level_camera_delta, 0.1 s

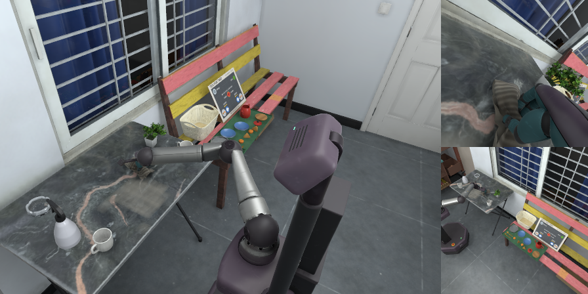R -321 1015 1094, -6 99 14, -36 -16 92, 0, tips 26 44 121, 18 62 125, 4 46 125, -12 47 122, -27 49 109. Base. Camera 1771, 4 62 79, 100 -7 0

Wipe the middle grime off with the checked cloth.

R487501464501494500500t494525487i502482493m501491494r500500500l500500500 B500500500
